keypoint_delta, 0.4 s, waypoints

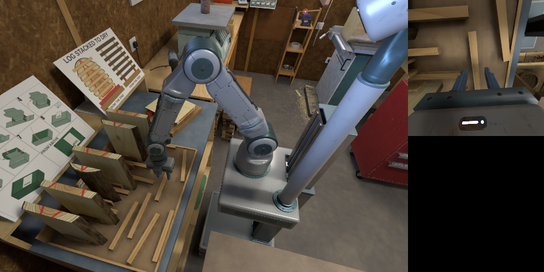R -167 781 476, 1 100 -1, 98 -1 -20, 40. Base. Camera 844, 1 73 68, 100 -2 0

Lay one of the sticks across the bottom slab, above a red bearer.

R498537498499499501499499500 B500500500
